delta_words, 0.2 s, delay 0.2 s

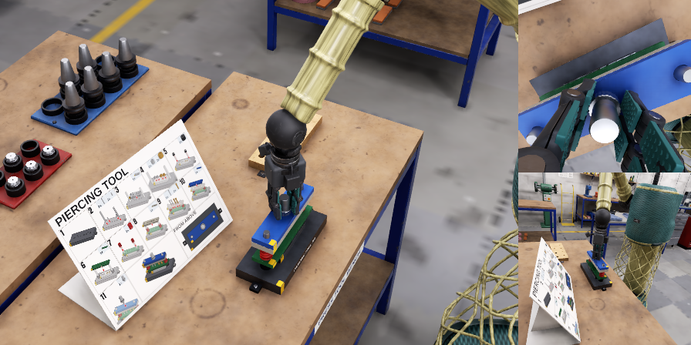R 56 1231 1201, 0 100 0, 94 0 35, 31. Base. Camera 1387, 0 68 73, 100 0 0

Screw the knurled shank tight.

R left 1 up 2 near 1 cw 21 close 31 B500500500
